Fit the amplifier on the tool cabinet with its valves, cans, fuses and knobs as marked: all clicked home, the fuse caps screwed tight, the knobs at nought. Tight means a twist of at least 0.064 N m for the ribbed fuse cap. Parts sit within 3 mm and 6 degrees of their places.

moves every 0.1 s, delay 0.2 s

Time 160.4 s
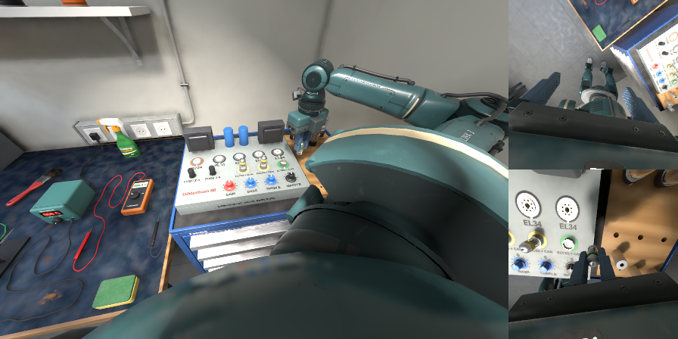C544 R537587362502600500589498546018e599540322 L416496257500600500565500576110e426470189 E451544

R489502497500505501500
hold
hold
hold
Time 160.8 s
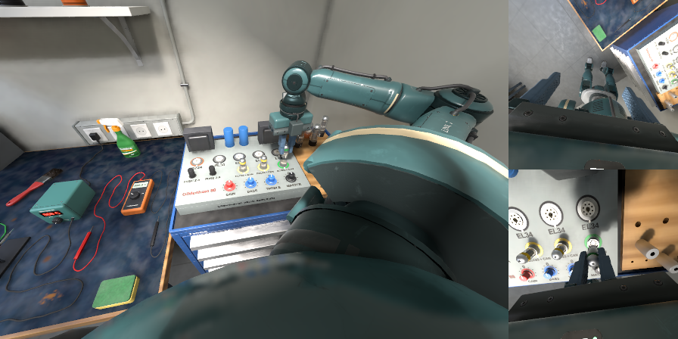C544 R526588359502600500596498529018e594540329 L416496257500600500565500576110e426470189 E451544

R501508501
R501515501
R501514501
R500510500
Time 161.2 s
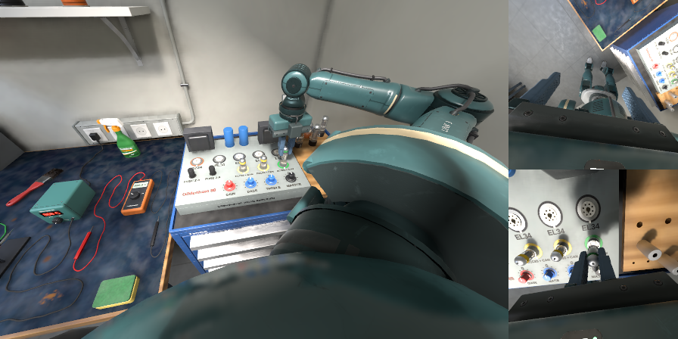C544 R526590359502600500596498529018e594540328 L416496257500600500565500576110e426470189 E451544

R500510500
R500511500
R500507500
hold
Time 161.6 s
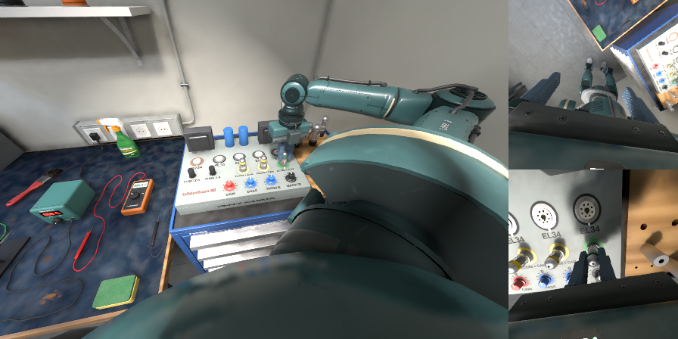C544 R526595359502600500596498529018e594539328 L416496257500600500565500576110e426470189 E451544

R500502500
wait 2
R500504500
R500507500
R500510500
R500512500
R500513500
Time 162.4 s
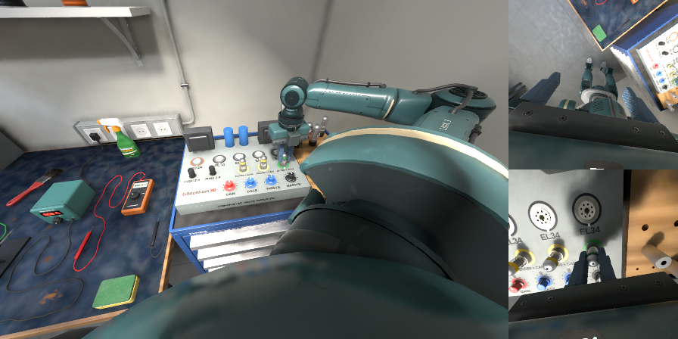C544 R526596359502600501596498529018e594539329 L416496257500600500565500576110e426470189 E451544

R500514501
hold
hold
R500510500
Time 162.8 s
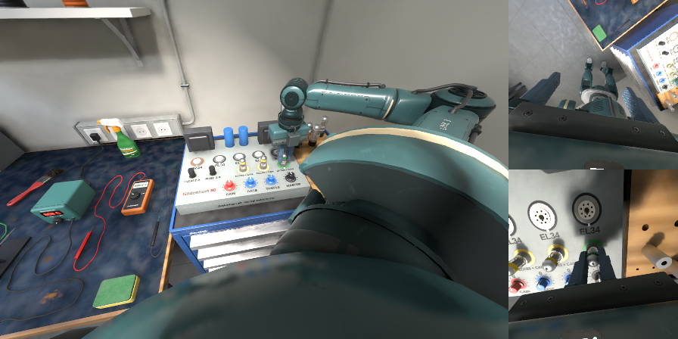C544 R526596360502600501596498529018e594539329 L416496257500600500565500576110e426470190 E451544

R500505500
R500502500
R500499500
hold
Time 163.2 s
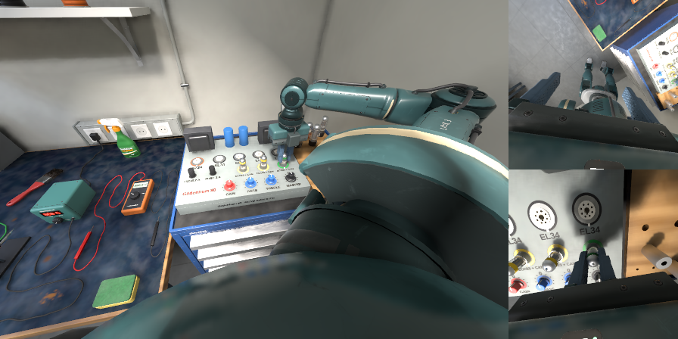C544 R526596359502600500596498529018e594539328 L416496257500600500565500576110e426470189 E451544

R500498500
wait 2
R500499500499501500516
hold
R500500500500500500500
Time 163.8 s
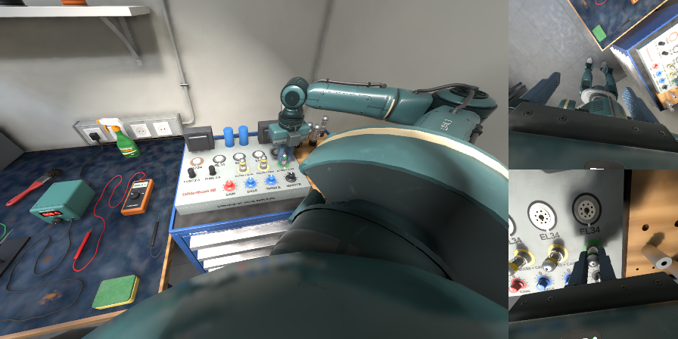C544 R526596359502600500596498529018e594539328 L416496257500600500565500576110e426470189 E451544

R500499500
R500490500e500503502
R501478500e499504501
R504472499e501503499
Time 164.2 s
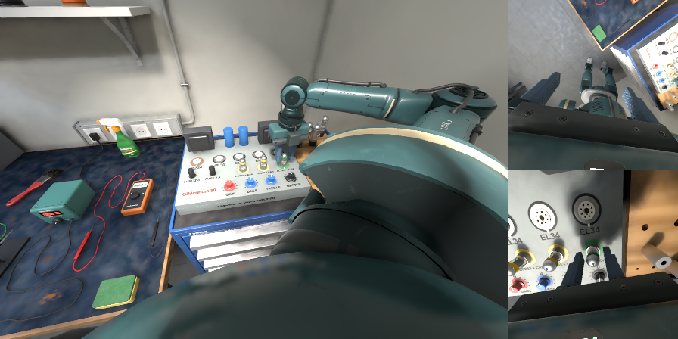C544 R526596359502600500596498529034e594539328 L416496257500600500565500576110e426470189 E451544

R510473497
R523481494500501500500
R537490491500502500508
R549499488500503499500e526506457
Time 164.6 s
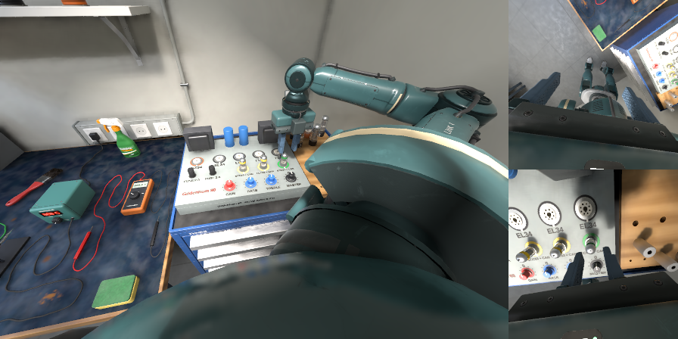C544 R529585359502600500596498529034e595540327 L416496257500600500565500576110e426470189 E451544

R555506486499503499500e527501448
R557511486499503500500e524495443
R556514486500503500500e518495442
R551515487500503500500e512501449
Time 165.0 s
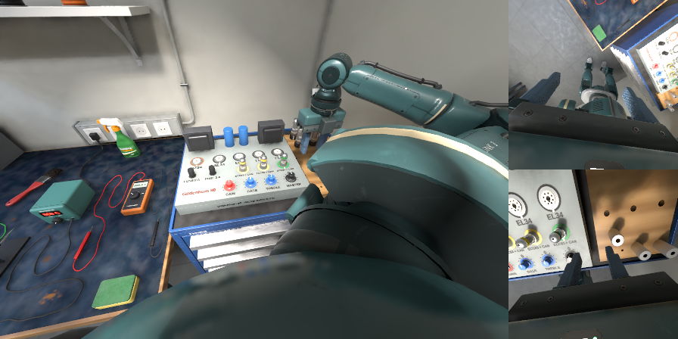C544 R545583355502600500597498525042e606541309 L416496257500600500565500576110e426470189 E451544

R545515489500503499500e507502458
R533513493e503503473
R521510495
R510506498
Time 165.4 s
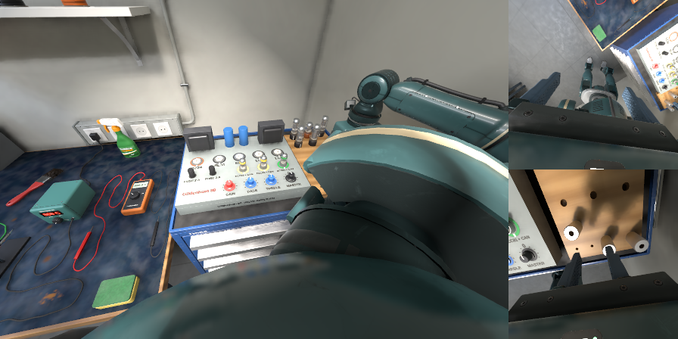C544 R570590349501600499598499520042e612541287 L416496257500600500565500576110e426470189 E451544

hold
hold
hold
R499507499
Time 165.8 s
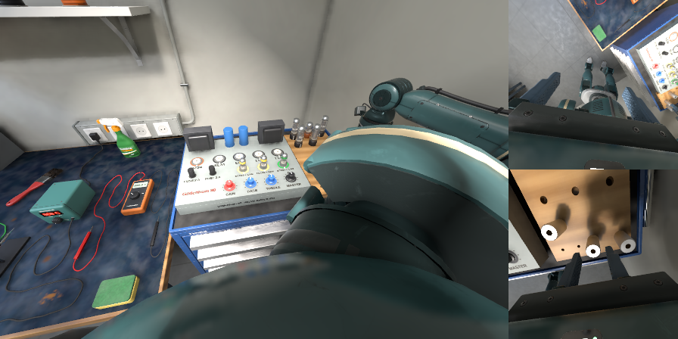C544 R576592347502600499598498520042e612542282 L416496257500600500565500576110e426470189 E451544

R500514499
R500518500
R500519500
R500517500
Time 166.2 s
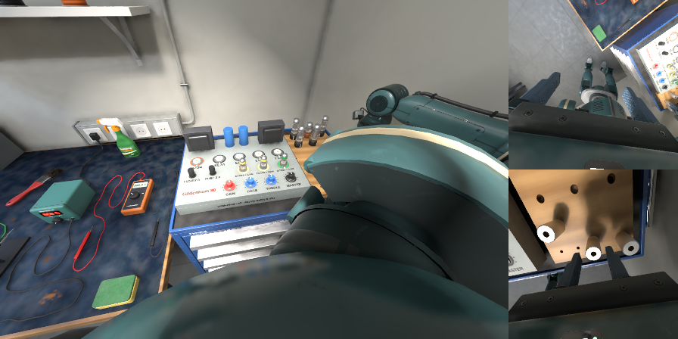C544 R576596347502600499598498520042e612542282 L416496257500600500565500576110e426470189 E451544

R500513500
Re500506499
R500502500
hold
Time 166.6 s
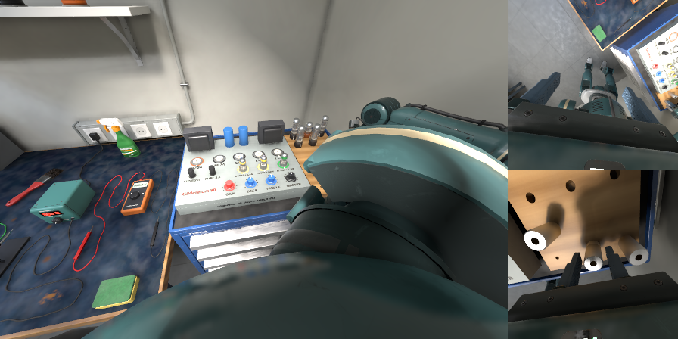C544 R576603347502600499598498520042e612542282 L416496257500600500565500576110e426470189 E451544

R500500500500500500460
R500499500500500501460
R500500500500500500462
R500500500500500500500
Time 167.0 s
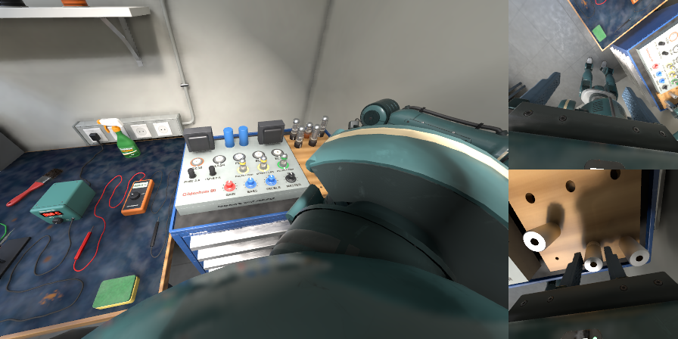C544 R576603347502600499598499520034e612544282 L416496257500600500565500576110e426470189 E451544

hold
hold
R500490500
R499479500
R491476498
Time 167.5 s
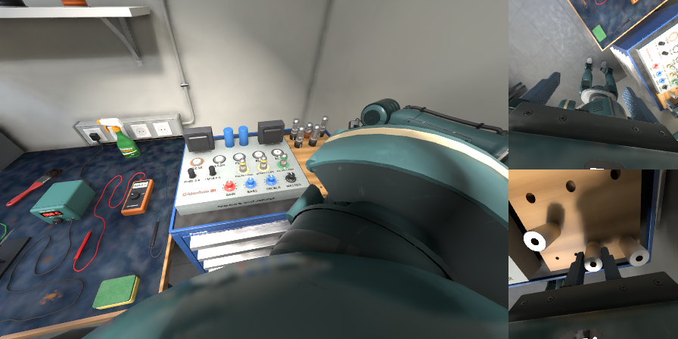C544 R576603347501600499598499520028e612544282 L416496257500600500565500576110e426470189 E451544

R480479497
R464480496e498499521
R452481496e497499531
R444482497e493498543
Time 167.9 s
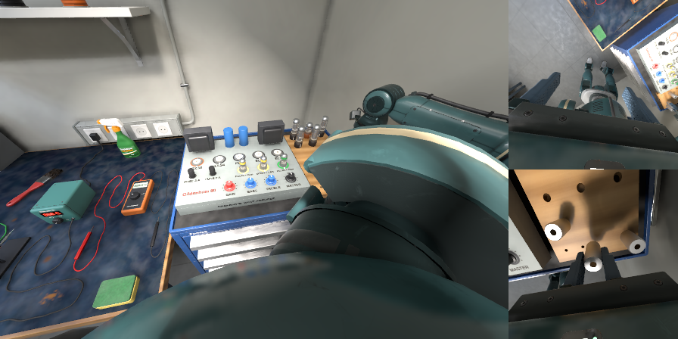C544 R572594346501600499598499520028e612542284 L416496257500600500565500576110e426470189 E451544

R441484499e488496553
R440485501e481496559
R440486502e473498563
R440486504
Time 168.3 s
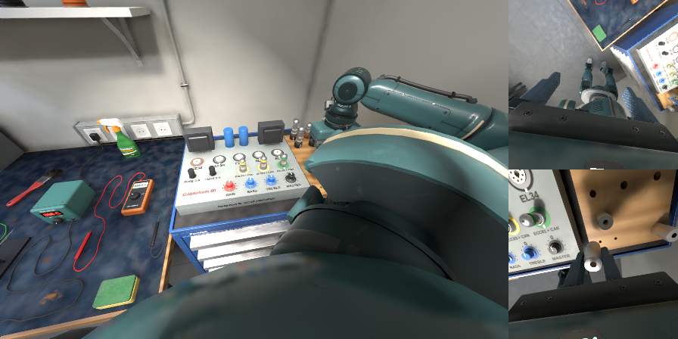C544 R549586345502600500598498520028e609541302 L416496257500600500565500576110e426470189 E451544

R440488506
R440489508
R440489510
R444490511
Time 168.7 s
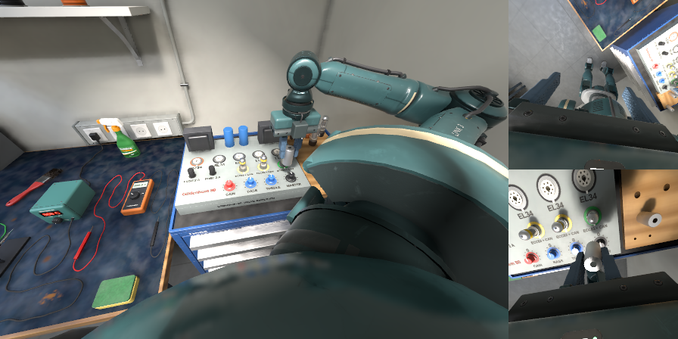C544 R523580347502600500598498520028e594539329 L416496257500600500565500576110e426470189 E451544

R451492511
R463495510
R476499507
R489500504
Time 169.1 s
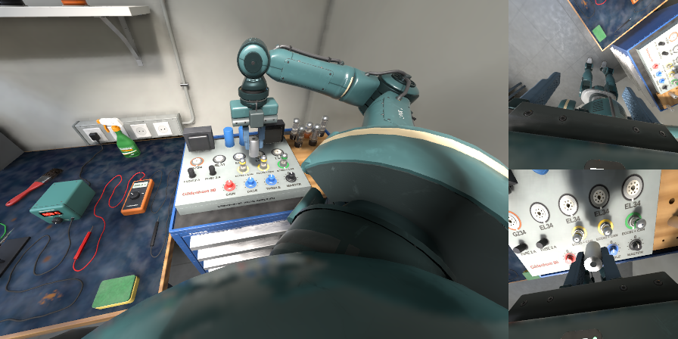C544 R499576351502600500598498520028e571538347 L416496257500600500565500576110e426470189 E451544

R497500501
hold
hold
R500508500
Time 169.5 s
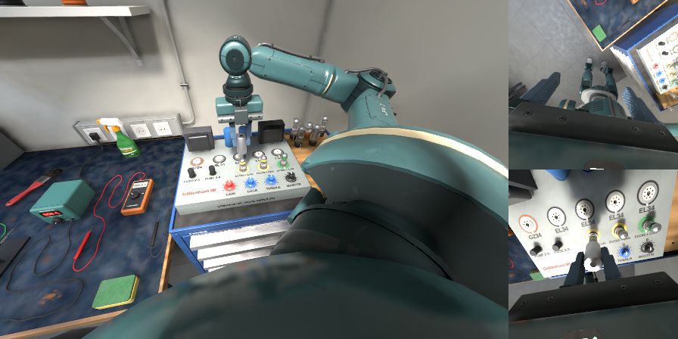C544 R492576353502600501598498520028e564538350 L416496257500600500565500576110e426470189 E451544

R500517500
R501521500
R501521500
R500521500
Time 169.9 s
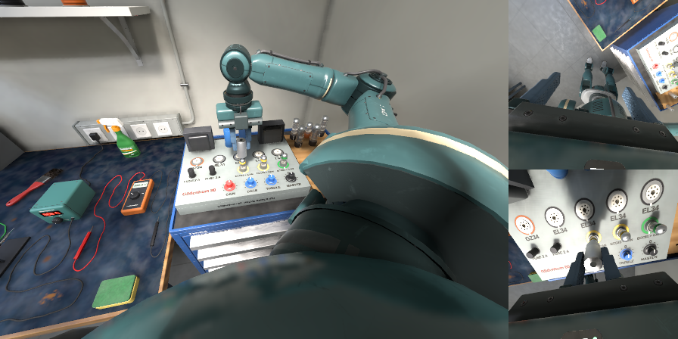C544 R492580353502600501598498520028e565539350 L416496257500600500565500576110e426470189 E451544

R500521500e502501500
R500517500e502500499
R500512500e501500500
R500511500
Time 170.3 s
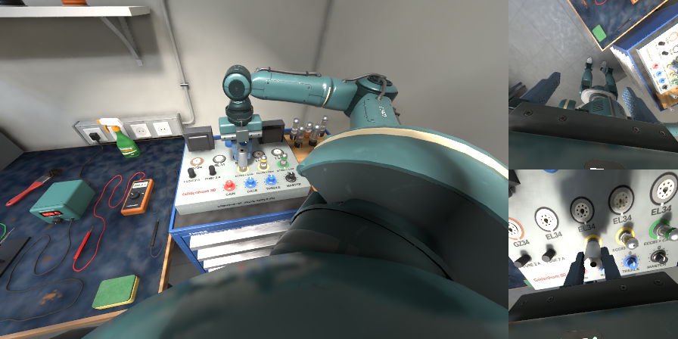C544 R492589353502600501598498520028e566541349 L416496257500600500565500576110e426470189 E451544

R500511500
R500507500
hold
hold
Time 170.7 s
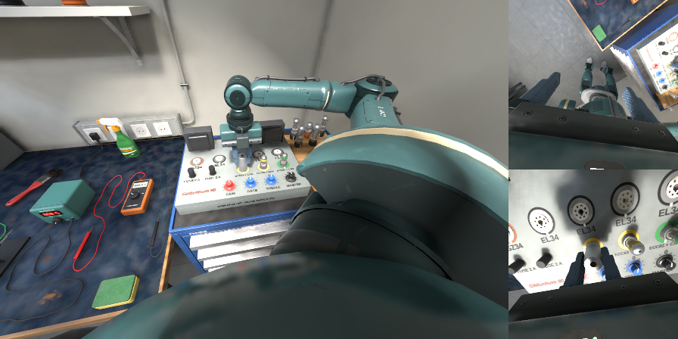C544 R492594353502600501598498520028e567541349 L416496257500600500565500576110e426470189 E451544

R500504500
R500507500
R500509500
R500512500
R500514500
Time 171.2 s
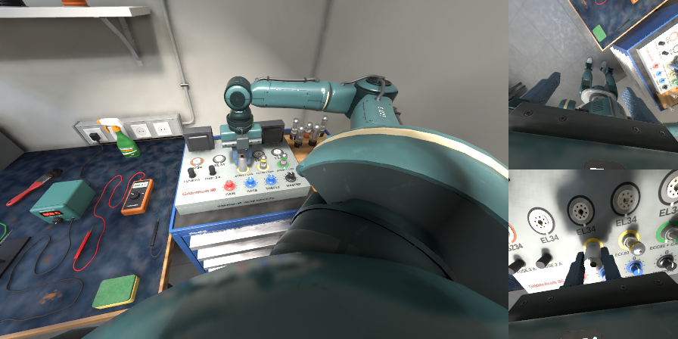C544 R492594353501600501598498520028e567541349 L416496257500600500565500576110e426470189 E451544

R500514501
R500514500
hold
hold
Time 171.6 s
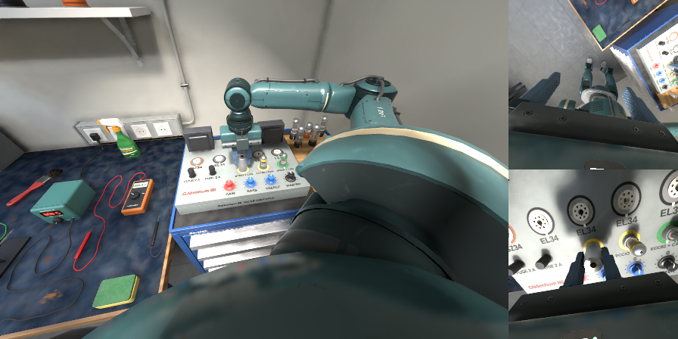C544 R492595353501600501598498520029e567541350 L416496257500600500565500576110e426470190 E451544

hold
R500513500
R500514500
R500515500
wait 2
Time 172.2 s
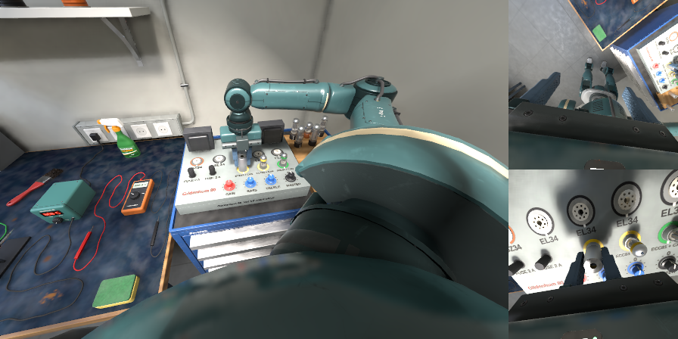C544 R492595353501600502598498520029e566541350 L416496257500600500565500576110e426470190 E451544

hold
R500513500
hold
hold
R500514500
hold
R500515500
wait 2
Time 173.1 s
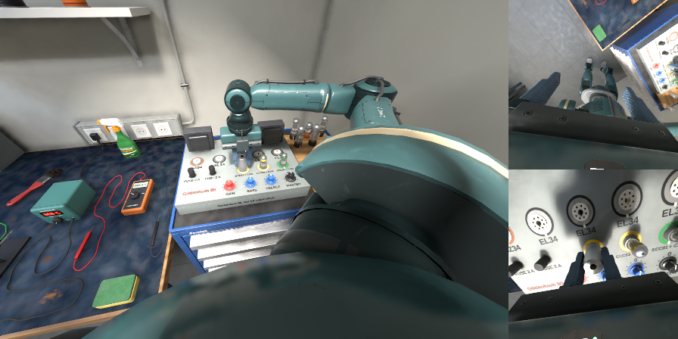C544 R492596353501600502598498520029e567542350 L416496257500600500565500576110e426470190 E451544

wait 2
R500509500
R500505500
R500502500
R500499500
hold
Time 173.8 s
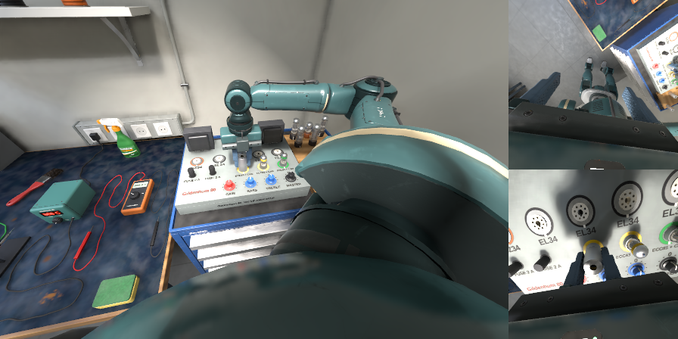C544 R492596353501600502598498520028e567542349 L416496257500600500565500576110e426470189 E451544

hold
hold
R500499500499500500514
R500500500
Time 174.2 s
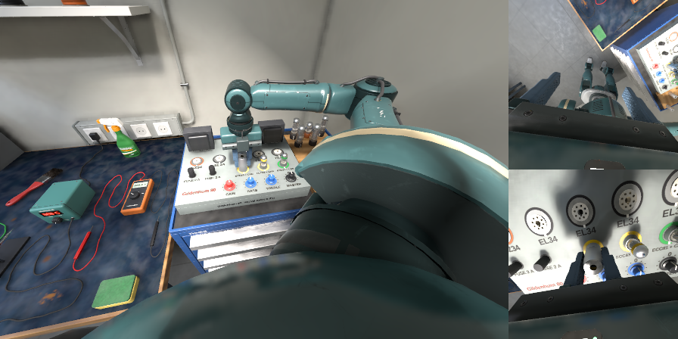C544 R492596353501600501598498520028e567542349 L416496257500600500565500576110e426470189 E451544

hold
R500499500
R500488500
R501477500
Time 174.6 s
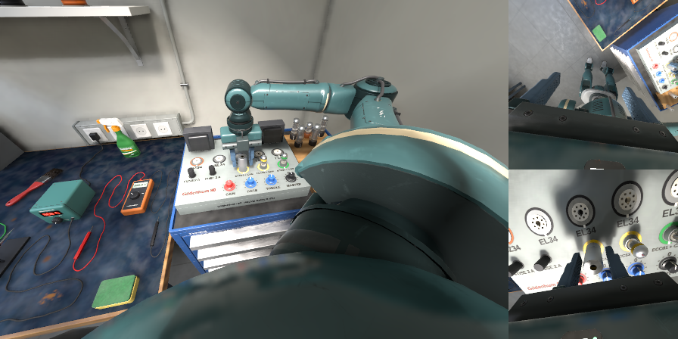C544 R492596353501600500598499520042e567542349 L416496257500600500565500576110e426470189 E451544

R502473500
R507474500
R520480501
R536488502
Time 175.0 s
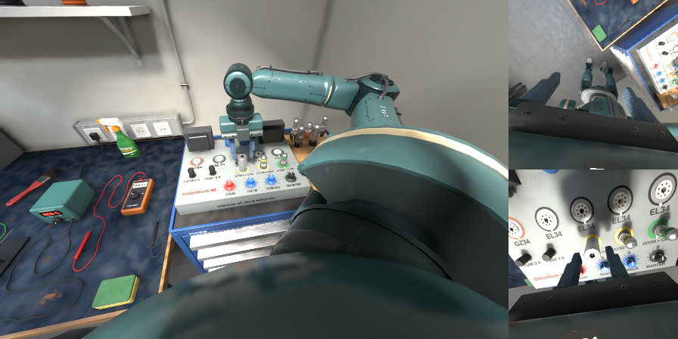C544 R493586353501600501598499520042e567540349 L416496257500600500565500576110e426470189 E451544

R551494503
R560497503
R563502502
R563506502e545500452
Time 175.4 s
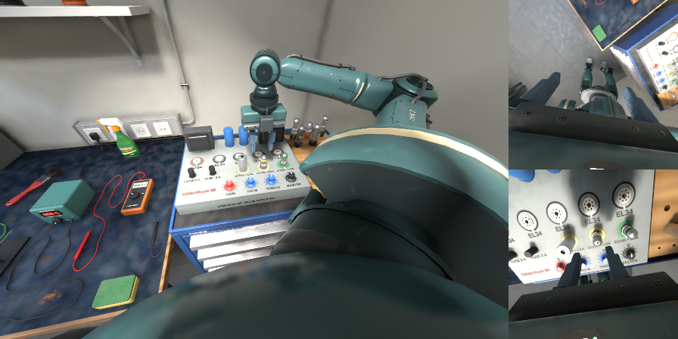C544 R511581354501600500598499520042e580539341 L416496257500600500565500576110e426470189 E451544

R562511503e539503450
R561514503
R557517503
R550518502
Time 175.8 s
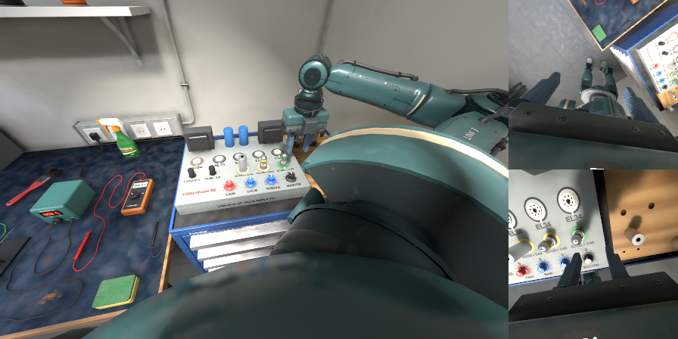C544 R538584355501600500598499520042e600539320 L416496257500600500565500576110e426470189 E451544

R537516502
R523513502
R511507501
hold
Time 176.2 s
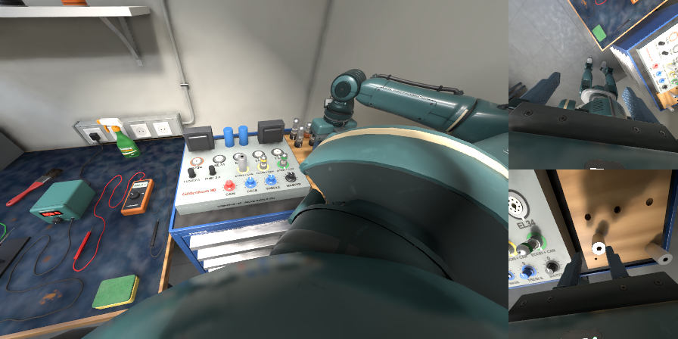C544 R557591356501600499598499520042e608538303 L416496257500600500565500576110e426470189 E451544

hold
hold
hold
R499508500e500504501
R499515500
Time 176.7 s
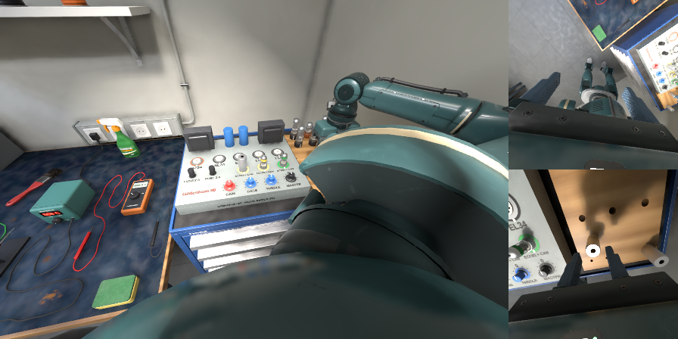C544 R558593356501600499598499520042e609538301 L416496257500600500565500576110e426470189 E451544

R500518500
R500518500
R500516500
R500513500
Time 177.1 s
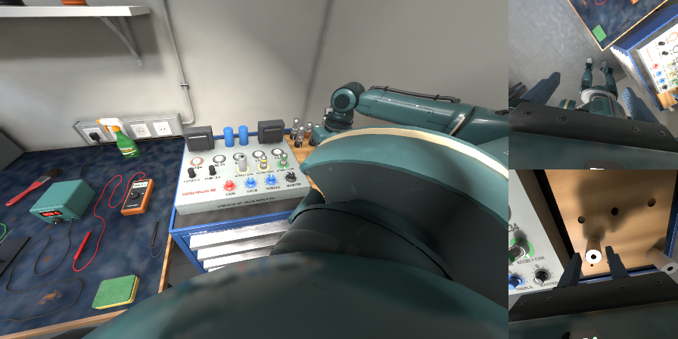C544 R558599356501600499598499520042e609539302 L416496257500600500565500576110e426470189 E451544

R500508500
hold
hold
R500499500500500500460
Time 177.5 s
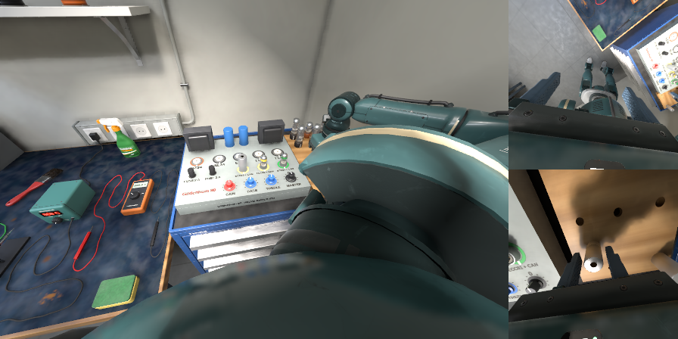C544 R558603356501600499598499520042e609538302 L416496257500600500565500576110e426470189 E451544

R500500500500500500460
R500500500500500500460
R500500500500500500467
hold
hold
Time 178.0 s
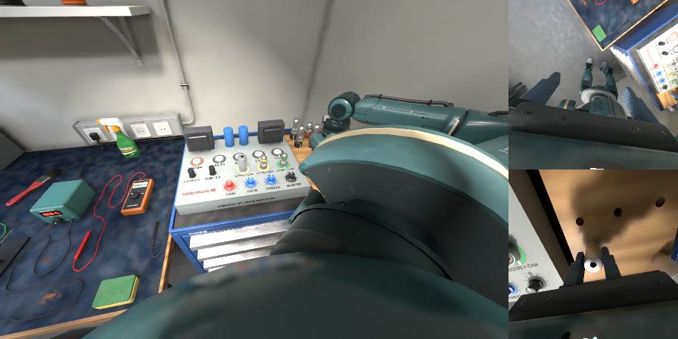C544 R558603356501600499598499520029e609538302 L416496257500600500565500576110e426470189 E451544

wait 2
R497489499
R492477497e499502502
R480468493e498504508
R467464490
